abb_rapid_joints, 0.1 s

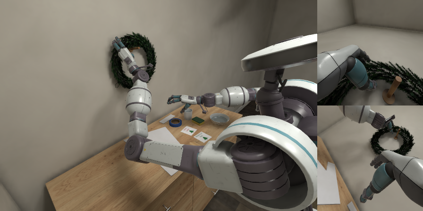R joints 66 73 -59 119 -17 -14 74, 735 -261 225, 73 20 -65, 47 54 70, 115, tips 22 -10 153, 30 125 155, 6 125 155. L joints 87 9 -42 78 104 44 -35, 957 -14 690, 85 -37 37, 4 -67 -74, 76, tips 21 -14 153, 30 -117 156, 6 -103 155. Torso joints 492. Camera -5 591 805, 66 -60 -44, -70 -71 -7
T_ROB_R: MoveAbsJ [65.5,73.1,-59.2,118.9,-17.3,-14.0,73.8], vmax, fine, tool0;
T_ROB_R: g_MoveTo 114.7;
T_ROB_R: Set_thumb [21.7,-9.7,153.1];
T_ROB_R: Set_index [29.8,125.4,154.5];
T_ROB_R: Set_middle [5.8,125.5,154.6];
T_ROB_L: MoveAbsJ [87.4,9.2,-42.0,78.3,104.3,44.5,-34.7], vmax, fine, tool0;
T_ROB_L: g_MoveTo 75.8;
T_ROB_L: Set_thumb [20.7,-13.9,153.0];
T_ROB_L: Set_index [29.6,-117.3,155.9];
T_ROB_L: Set_middle [5.7,-102.8,154.6];
Set_torso [492.4];

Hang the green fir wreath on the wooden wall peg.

T_ROB_R: MoveAbsJ [65.4,73.1,-59.1,118.9,-17.4,-14.0,73.9], vmax, fine, tool0;
T_ROB_R: g_MoveTo 118.7;
T_ROB_R: Set_thumb [21.7,-13.6,152.2];
T_ROB_R: Set_index [29.8,129.3,153.5];
T_ROB_R: Set_middle [5.8,130.4,154.6];
T_ROB_L: MoveAbsJ [87.4,9.2,-42.0,78.5,104.5,44.5,-34.9], vmax, fine, tool0;
T_ROB_L: g_MoveTo 63.0;
T_ROB_L: Set_thumb [21.2,-17.4,153.0];
T_ROB_L: Set_index [29.6,-115.6,156.4];
T_ROB_L: Set_middle [6.2,-100.9,154.7];
